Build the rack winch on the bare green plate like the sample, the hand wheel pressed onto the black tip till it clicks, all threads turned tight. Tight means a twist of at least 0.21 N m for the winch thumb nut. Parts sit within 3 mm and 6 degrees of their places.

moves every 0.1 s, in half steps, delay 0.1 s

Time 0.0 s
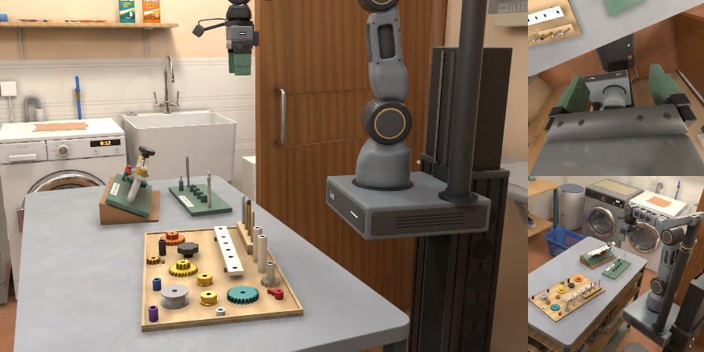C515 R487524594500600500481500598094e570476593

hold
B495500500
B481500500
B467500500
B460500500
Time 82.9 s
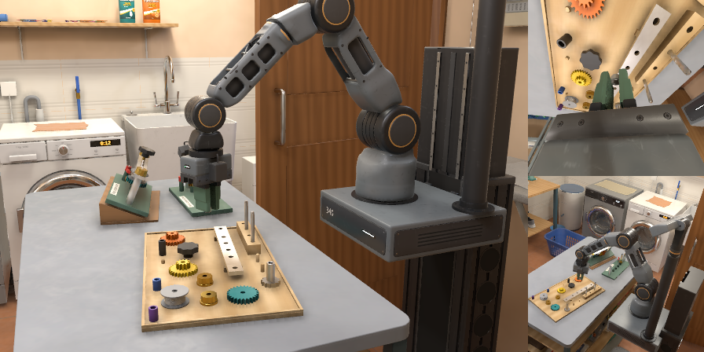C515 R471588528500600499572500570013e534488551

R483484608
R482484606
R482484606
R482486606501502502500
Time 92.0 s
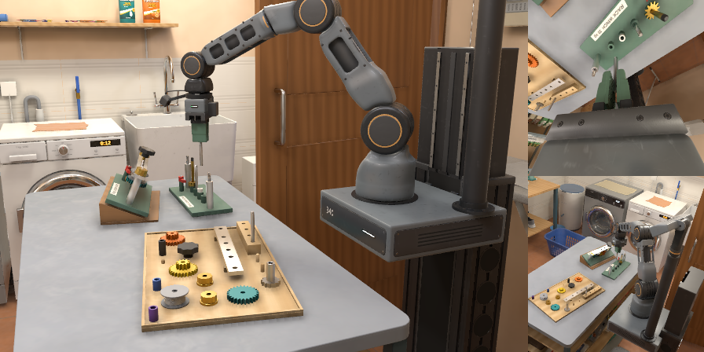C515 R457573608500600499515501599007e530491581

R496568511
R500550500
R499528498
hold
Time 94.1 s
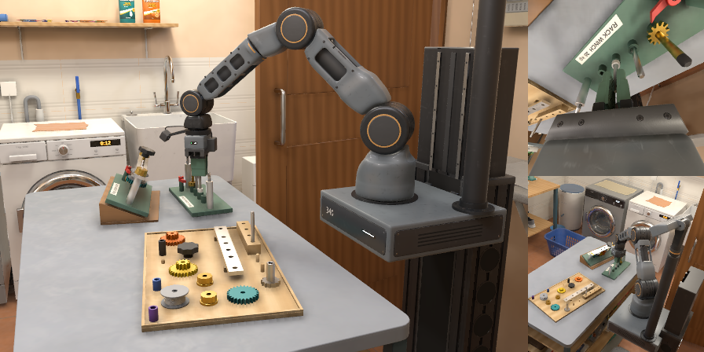C515 R457594609500600499514501599007e523498584

hold
R500502500500500500510
R500502500500500500508
hold
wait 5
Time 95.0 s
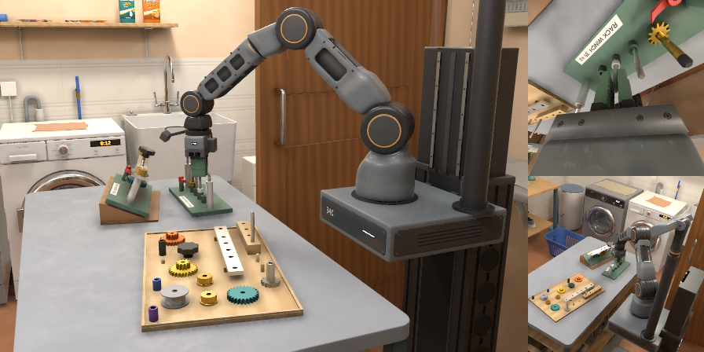C515 R457594609500600499514501599015e523498584

R500486500
R500460500
R506440485
R516436458
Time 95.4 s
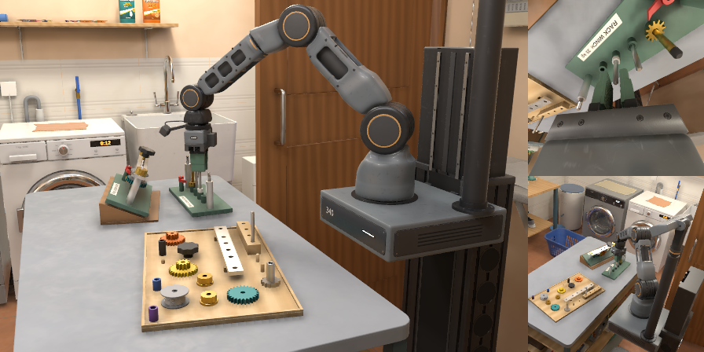C515 R458585607500600499514501599015e526495583

R526448431
R534474412
R540494403500500500505
R542502399
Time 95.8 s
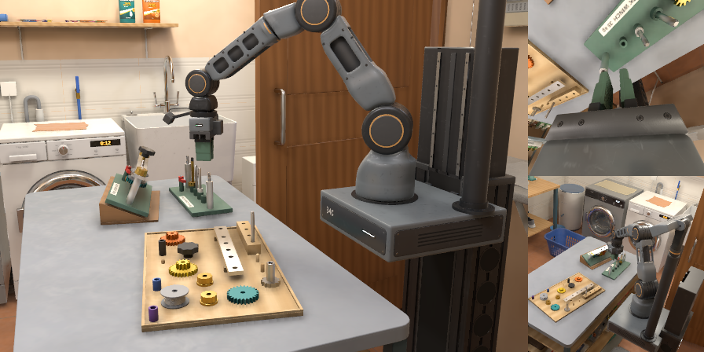C515 R466580587500600500514500599015e535486574

R540504400
R542506399
R540506400
R540504400
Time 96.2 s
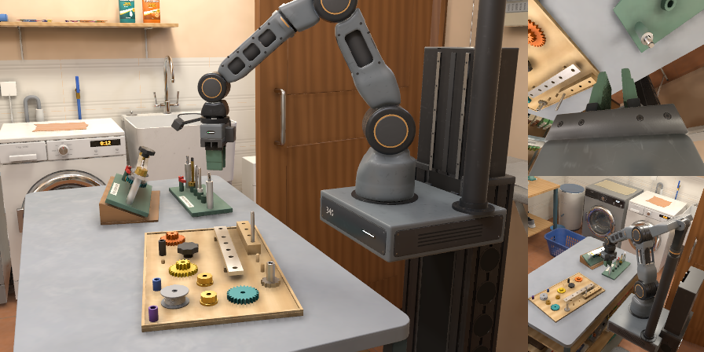C515 R474581568500600500514500599020e543482566

R541504397
R539506399
R540506400
R541504397
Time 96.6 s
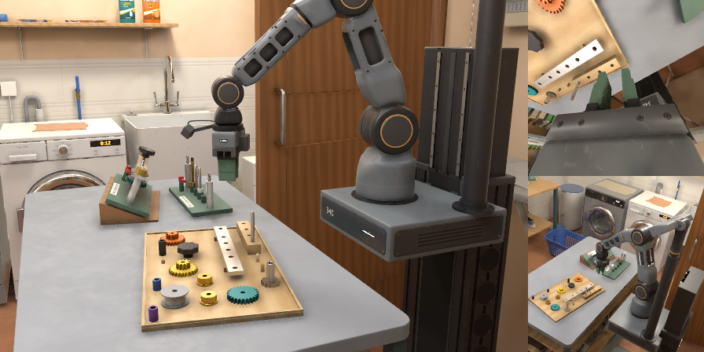C515 R485582543500600500514500599020e548480559

R541504397
R539506399500502500500
R536510408
R532516422
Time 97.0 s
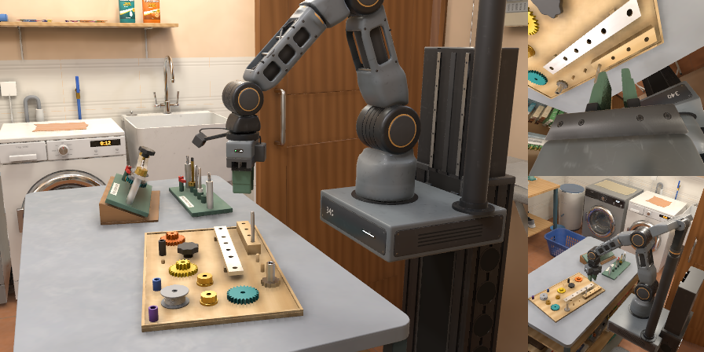C515 R493584522500600501515499599020e551480553

R521518444
R509518471
R503514490
R499506498
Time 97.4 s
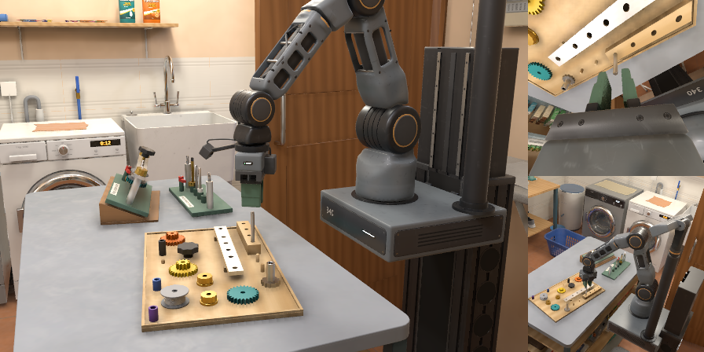C515 R496587517500600500515500599020e549481549

hold
hold
R500500500
R500506500
R500518500
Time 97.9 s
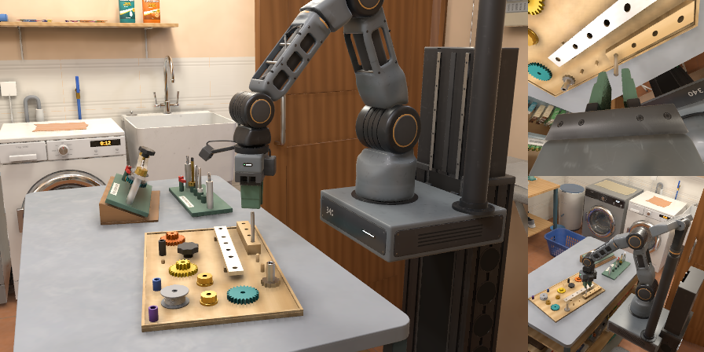C515 R495587517500600500515500599020e549481549

R501526502
R501530502
R500528500
R500524500
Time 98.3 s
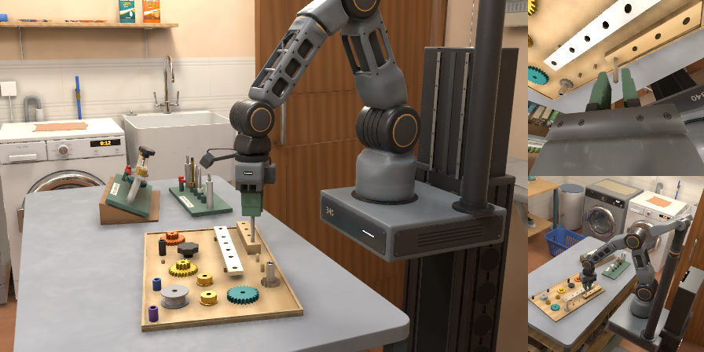C515 R496593517500600500515500599020e545483547

R500514500
R500506500
hold
hold
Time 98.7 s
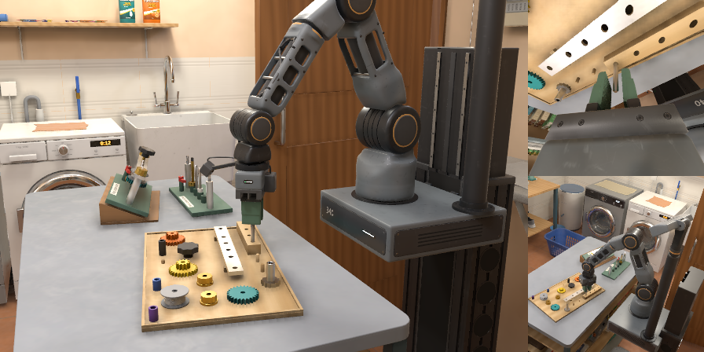C515 R495596517500600500515500599020e544484546

R500500500498500501480
hold
hold
hold
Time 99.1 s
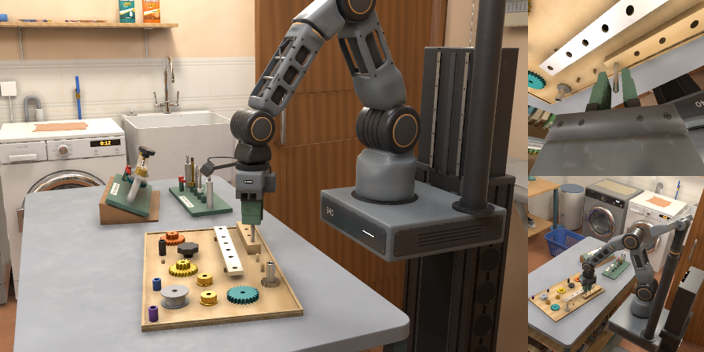C515 R495596517499600499515501599018e544484546

hold
hold
hold
hold
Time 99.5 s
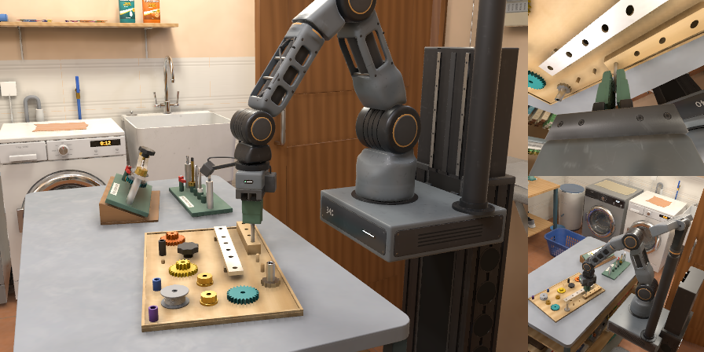C515 R495596517500600500515501599007e544484546

R500486500
R500460500
R498434504
R495412514
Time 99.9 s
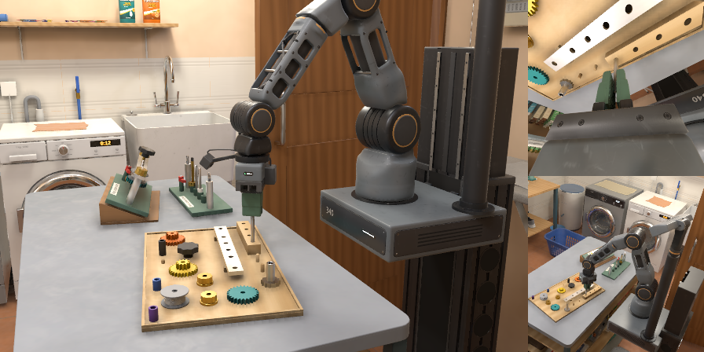C515 R495585517499600499515501599007e549481549

R485408534
R474422559
R465444581502500499500
R461458591
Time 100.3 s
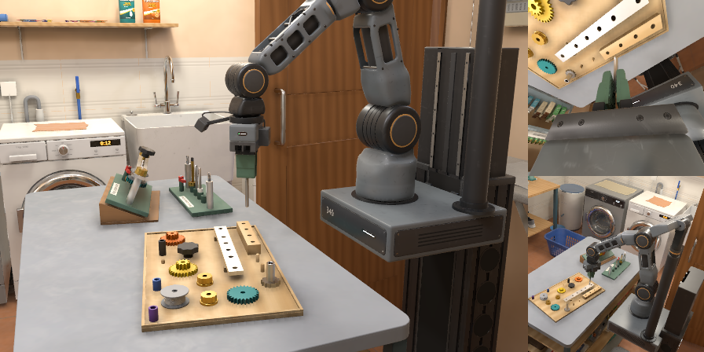C515 R490570529500600499515501599007e557478557

R460472597
R458482601
R458488601
R458492601502498499500
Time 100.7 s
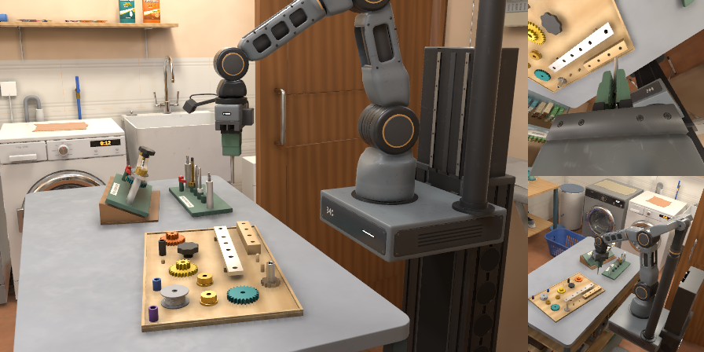C515 R481565550500600499515501599007e556478562

R458496601
R458496601
R458498604
R458504604
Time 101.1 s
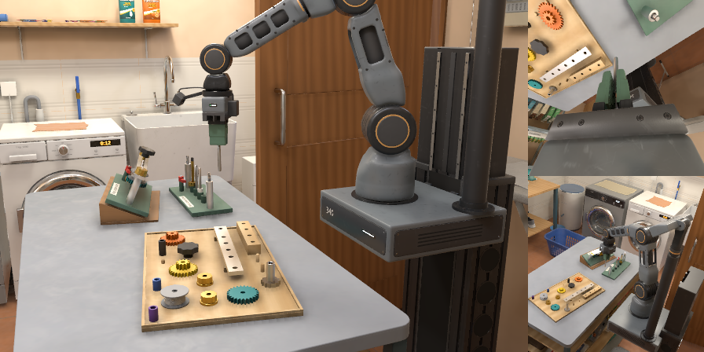C515 R472564572500600499514501599007e549480566

R458512601
R458522598
R462542590
R469566575
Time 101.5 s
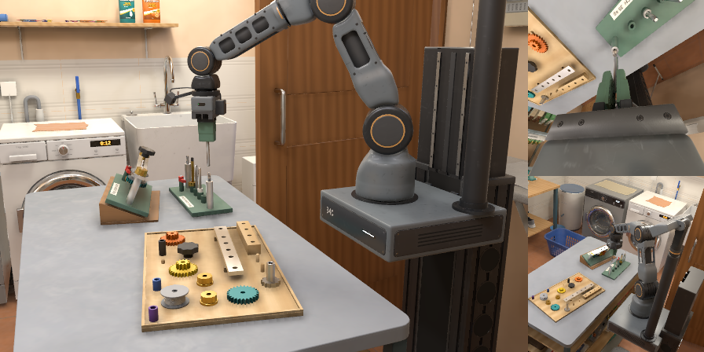C515 R463568593500600499514501599007e538485574

R479580553
R491578524
R496564505
R499540498
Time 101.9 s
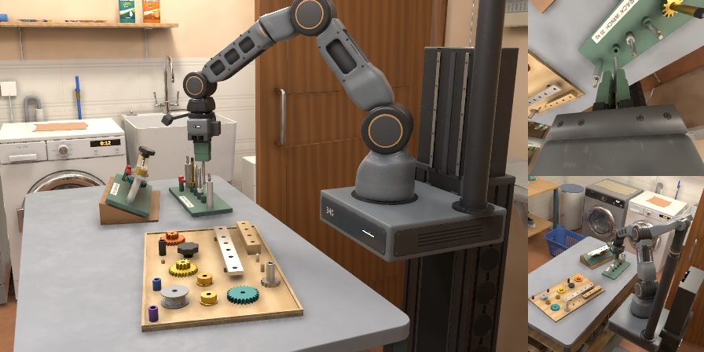C515 R460585600500600500514500599007e529491579

R500522500
hold
hold
hold
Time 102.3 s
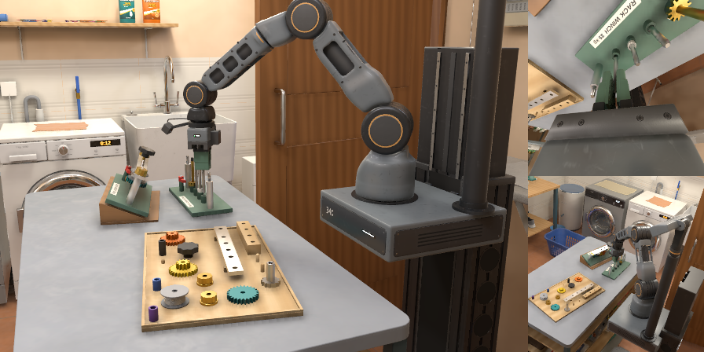C515 R460587601500600500514500599007e528492579

R502504499
R500510500
R500512500
R500514500
R502518499
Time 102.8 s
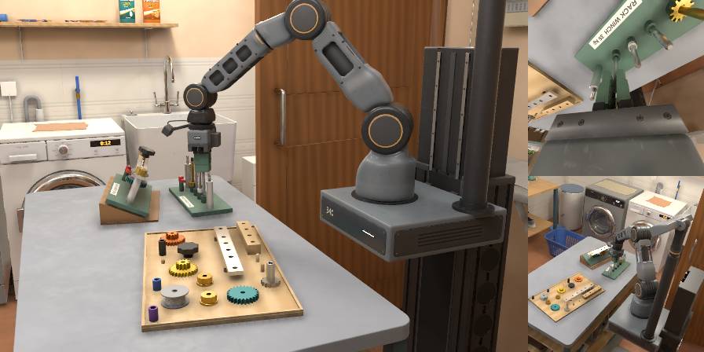C515 R460589601500600500514500599007e527493579

R500520500
R500516500
R500510500
R500508500
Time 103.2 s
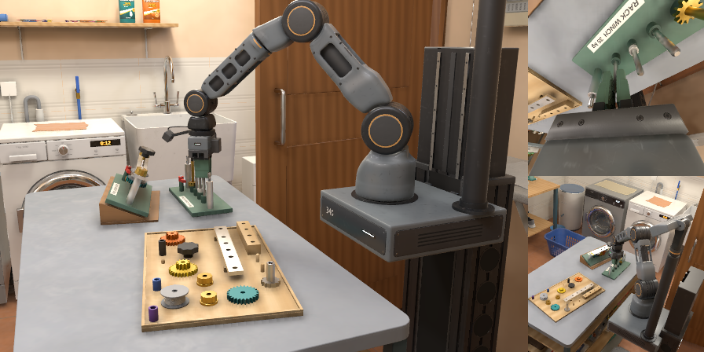C515 R460593600500600500514500599007e525494580

R500506500
hold
hold
R500502500500500500510
R500502500500500500508
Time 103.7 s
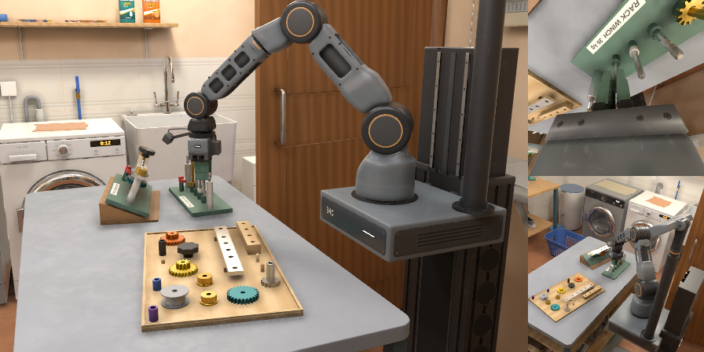C515 R460594600500600500514500599007e525494580

hold
hold
hold
hold
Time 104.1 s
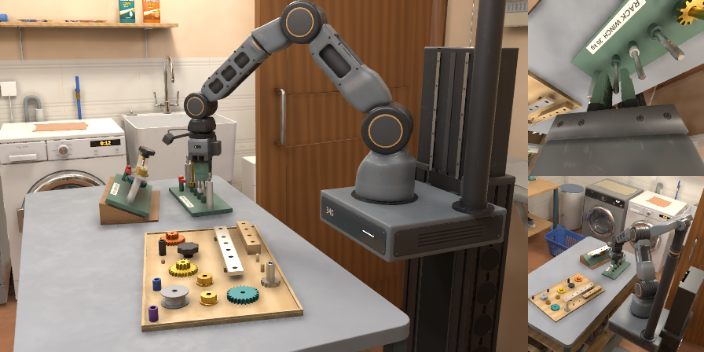C515 R460594600500600500514500599015e525495580

R500486500
R500464500
R499446486
R497440460500502500500
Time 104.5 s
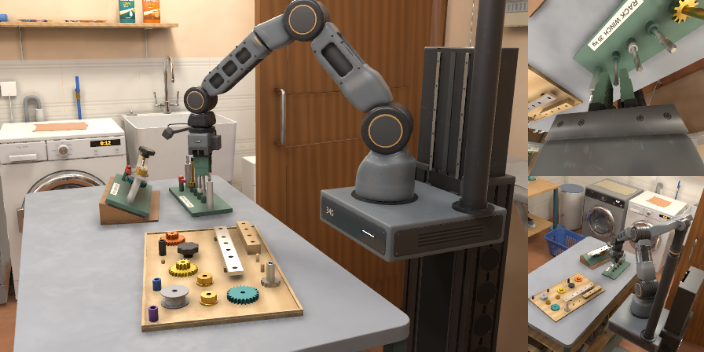C515 R460585598500600500514500599015e528492578

R496456431500506500500
R495482409500508500500
R493506400500508500512
R492514396498508501500
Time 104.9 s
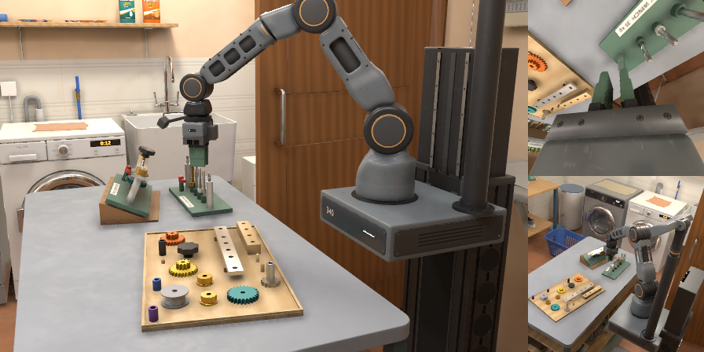C515 R459582581500600500519500598015e531489571

R494516398498508501500
R495518399499508498500
R494518398499508498500
R492518396500508500500
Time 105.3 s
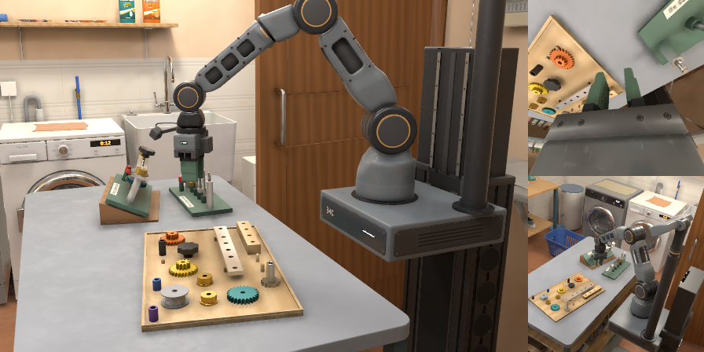C515 R458586558500600500526500597027e528490562

R494518398498508501500
R495516399498508501500
R494516398500508500500
R492518396500508500500
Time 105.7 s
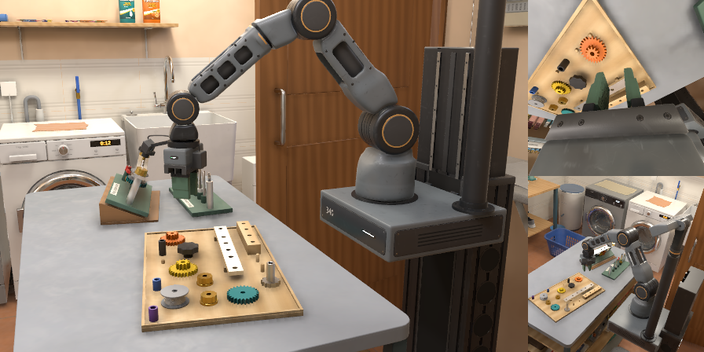C515 R457589535500600500532500595027e525494552

R494518398498508501500
R494518398498508501500
R494516398497508500500
R494518398499508498500
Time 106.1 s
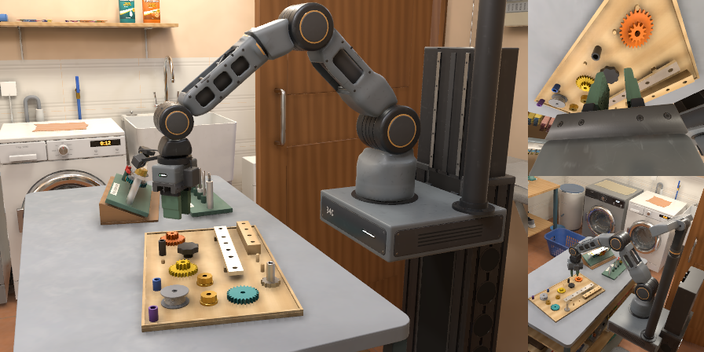C515 R455594510500600500538500592027e521500542

R495518399500508500500
R494518398498508501500
R495516399498508501500
R495518399500508500500
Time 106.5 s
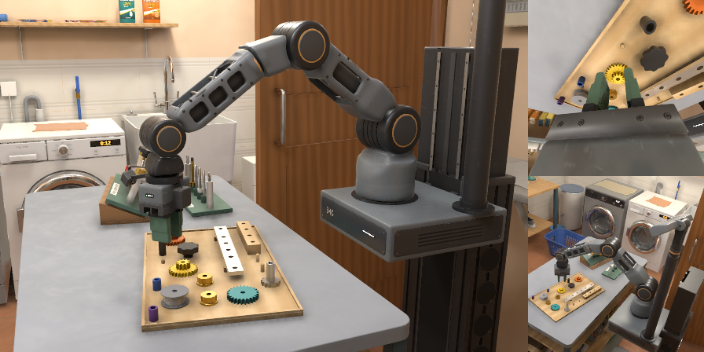C515 R454597487500600500544500590027e518510530

R494520408500508500500
R494524425498506501500
R497524450
R499520476
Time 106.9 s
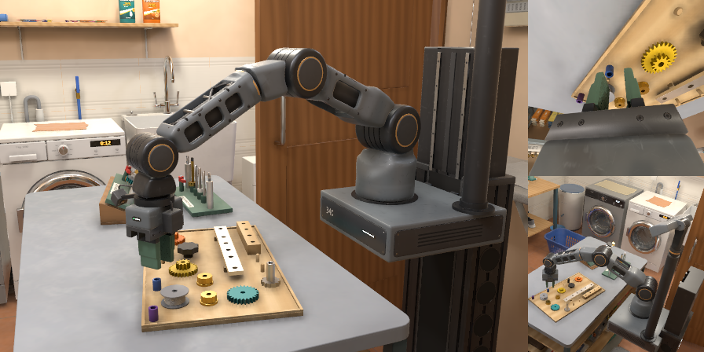C515 R454602473500600500547500588027e516522521

R500514493
hold
R498500501500502500500
hold
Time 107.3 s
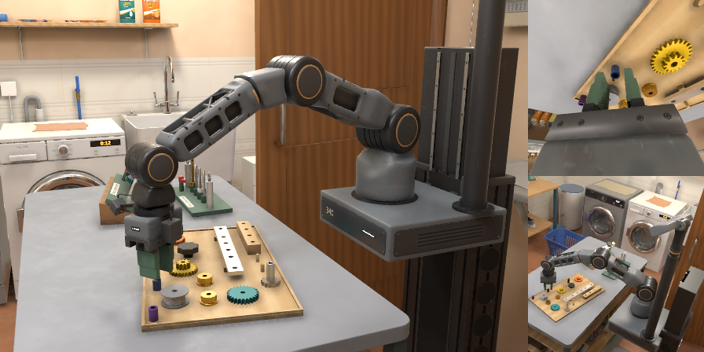C515 R454604472500600500548500588027e516524520

hold
R502512499
R500524497
R500524497
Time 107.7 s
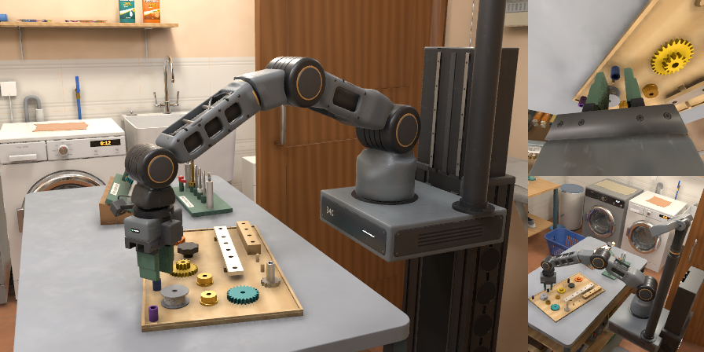C515 R454607471500600500548500588027e516525520

R500518500
hold
R500504500
R500500500500500500473
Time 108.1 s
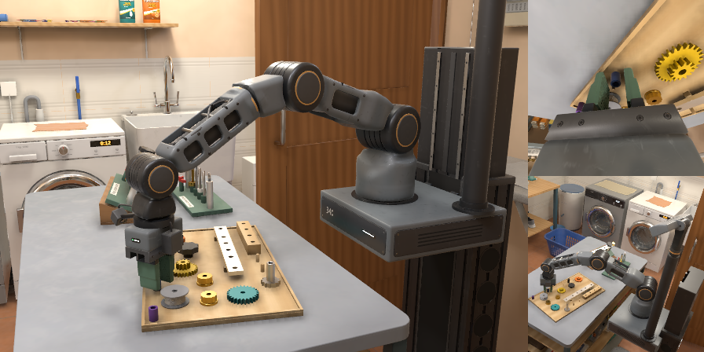C515 R454609472500600500548500588027e515527519

hold
hold
hold
hold
hold
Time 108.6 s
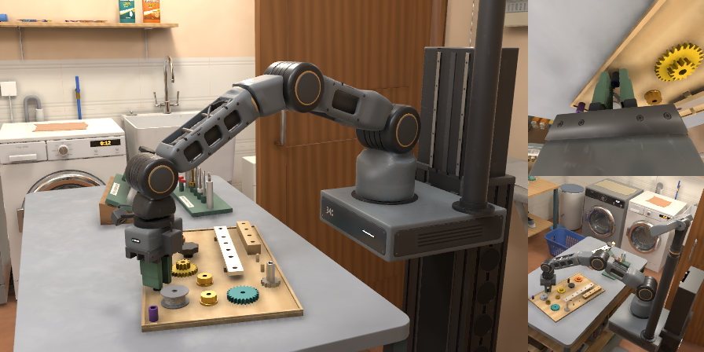C515 R454609472500600500548500588014e515527519

R500496500
R500476507
R501456522
R502450553500502500500
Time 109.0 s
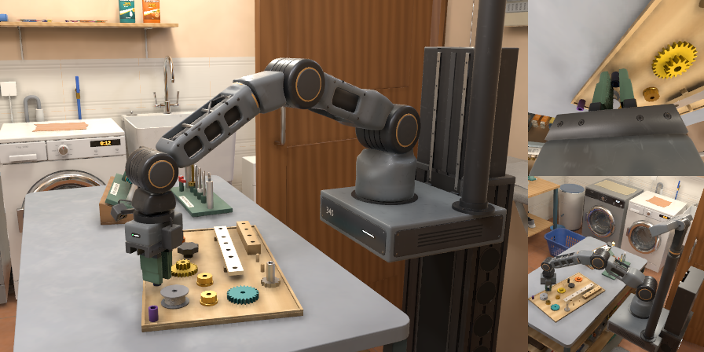C515 R454604474500600500548500588014e516522521

R503454585
R506466602499504498500
R507478607
R505482608502504499500
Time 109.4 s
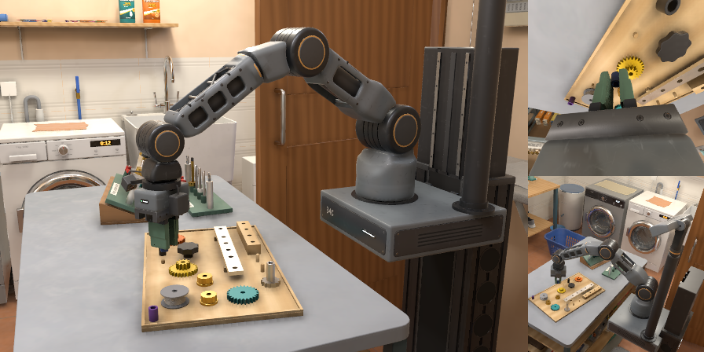C515 R455596495500600499550501586014e519507533

R504482606
R505484608502504499500
R507484607500504500500
R506484605500504500500
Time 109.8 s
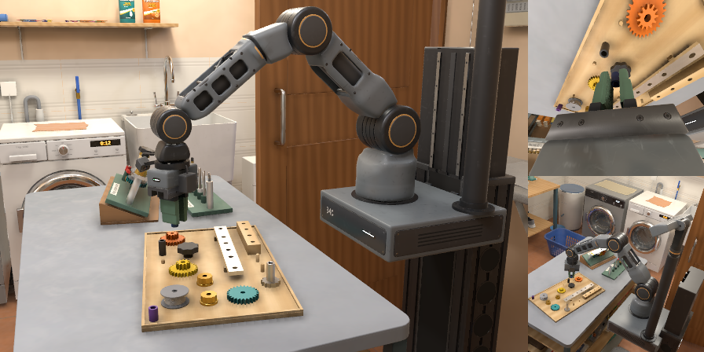C515 R456592521500600499553501585014e522498545

R504484606502504499500
R505484608503504500500
R507484607501504502500
R507482607500504500500
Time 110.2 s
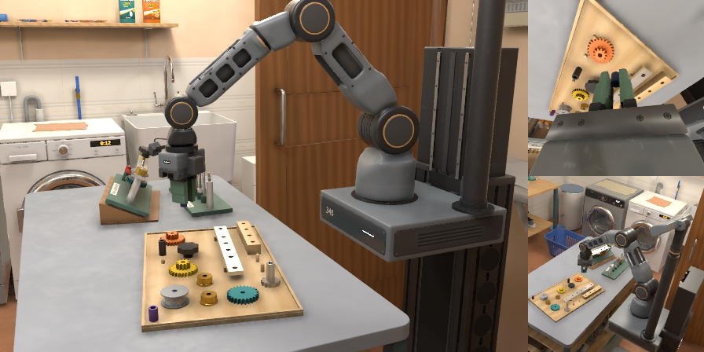C515 R457589542500600499555501583014e526492555

R504484606502504499500
R504484606502504499500
R506484605500504500500
R505484608500504500500
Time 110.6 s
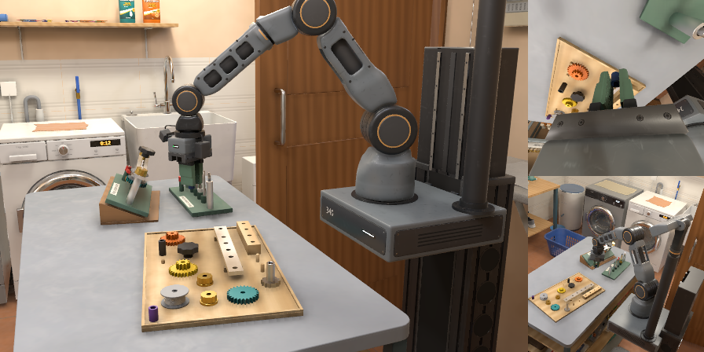C515 R459586566500600499558501582014e529490565

R505484608502504499500
R504484606502504499500
R506486605502504499500
R505492594500504500500
